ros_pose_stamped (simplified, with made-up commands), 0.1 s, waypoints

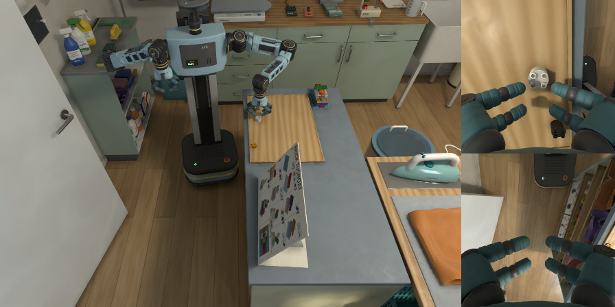R 415 -179 1145, 0 0 -100, 0 100 0, 19, tips 19 -18 109, 19 17 109, -19 17 109, -19 -17 109. L 389 289 894, 0 0 -100, -34 -94 0, 31, tips 19 24 109, 19 -23 109, -19 -24 109, -19 24 109. Base. Camera 1659 -48 2037, -66 9 -75, 16 99 -3
right_pose: {position: {x: 0.4149, y: -0.1791, z: 1.1453}, orientation: {x: 0.000, y: -1.000, z: -0.001, w: 0.001}}
right_gripper: {position: 0.0187}
right_thumb: {thumb_x: 0.0186, thumb_y: -0.0180, thumb_z: 0.1087}
right_index: {index_x: 0.0186, index_y: 0.0170, index_z: 0.1089}
right_middle: {middle_x: -0.0186, middle_y: 0.0173, middle_z: 0.1092}
right_ring: {ring_x: -0.0186, ring_y: -0.0175, ring_z: 0.1092}
left_pose: {position: {x: 0.3894, y: 0.2890, z: 0.8937}, orientation: {x: 0.985, y: -0.173, z: 0.000, w: 0.001}}
left_gripper: {position: 0.0313}
left_thumb: {thumb_x: 0.0186, thumb_y: 0.0240, thumb_z: 0.1095}
left_index: {index_x: 0.0186, index_y: -0.0235, index_z: 0.1087}
left_middle: {middle_x: -0.0186, middle_y: -0.0238, middle_z: 0.1095}
left_ring: {ring_x: -0.0186, ring_y: 0.0236, ring_z: 0.1094}
base: {forward: 0.0000, left: 0.0000, turn_left: 0.000}

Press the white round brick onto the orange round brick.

right_pose: {position: {x: 0.4150, y: -0.1791, z: 1.1450}, orientation: {x: 0.000, y: -1.000, z: -0.001, w: 0.001}}
right_gripper: {position: 0.0183}
right_thumb: {thumb_x: 0.0186, thumb_y: -0.0181, thumb_z: 0.1088}
right_index: {index_x: 0.0186, index_y: 0.0165, index_z: 0.1081}
right_middle: {middle_x: -0.0186, middle_y: 0.0174, middle_z: 0.1091}
right_ring: {ring_x: -0.0186, ring_y: -0.0166, ring_z: 0.1091}
left_pose: {position: {x: 0.3888, y: 0.2874, z: 0.8801}, orientation: {x: 0.986, y: -0.170, z: 0.000, w: 0.004}}
left_gripper: {position: 0.0314}
left_thumb: {thumb_x: 0.0186, thumb_y: 0.0239, thumb_z: 0.1095}
left_index: {index_x: 0.0186, index_y: -0.0241, index_z: 0.1086}
left_middle: {middle_x: -0.0186, middle_y: -0.0237, middle_z: 0.1096}
left_ring: {ring_x: -0.0186, ring_y: 0.0235, ring_z: 0.1094}
base: {forward: -0.0002, left: 0.0002, turn_left: 0.000}
